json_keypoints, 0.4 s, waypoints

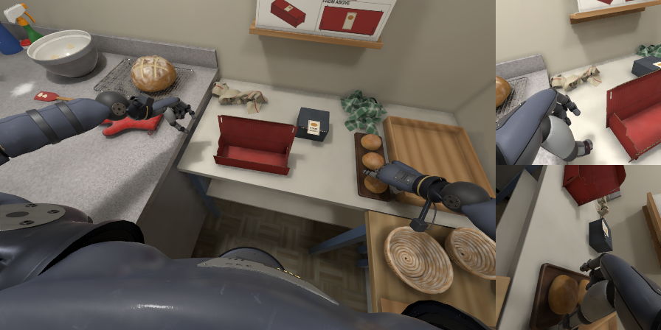R 487 -359 61, 40 -21 -89, 48 88 1, 65, tips 15 -8 124, 15 101 125, 6 43 74, -10 40 66, -21 39 60. L 511 319 151, 6 -50 -86, -99 4 -9, 29, tips 15 -16 125, 15 -77 125, 6 -44 74, -10 -40 66, -21 -39 60. Base. Camera 115 16 636, 49 12 -86, 23 -97 0
{"right": {"points": [439.1, -334.1, 168.0, 466.6, -396.6, 60.6, 507.7, -322.3, 61.4], "thumb": [15.3, -7.5, 124.5], "index": [15.1, 101.4, 125.1], "middle": [6.1, 43.3, 73.8], "ring": [-10.0, 40.0, 65.7], "little": [-21.1, 39.3, 59.8]}, "left": {"points": [504.0, 379.2, 254.9, 486.4, 319.9, 149.2, 535.6, 317.8, 153.8], "thumb": [15.2, -16.0, 124.6], "index": [15.4, -77.3, 125.3], "middle": [6.1, -43.7, 74.2], "ring": [-9.7, -40.0, 66.0], "little": [-21.3, -39.1, 59.5]}, "base": [0.0, 0.0, 0.000]}

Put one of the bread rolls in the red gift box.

{"right": {"points": [443.0, -337.7, 136.5, 471.5, -399.2, 29.0, 510.2, -325.4, 29.4], "thumb": [15.2, -6.3, 124.8], "index": [15.1, 100.5, 125.4], "middle": [6.1, 43.3, 73.7], "ring": [-10.1, 40.0, 66.3], "little": [-21.6, 39.3, 60.0]}, "left": {"points": [502.6, 378.8, 255.0, 486.5, 319.7, 148.8, 535.8, 317.6, 154.2], "thumb": [15.1, -16.8, 124.8], "index": [15.4, -77.4, 125.3], "middle": [6.1, -43.7, 73.5], "ring": [-9.8, -39.5, 66.0], "little": [-21.2, -39.1, 60.0]}, "base": [0.0, 0.0, -0.001]}
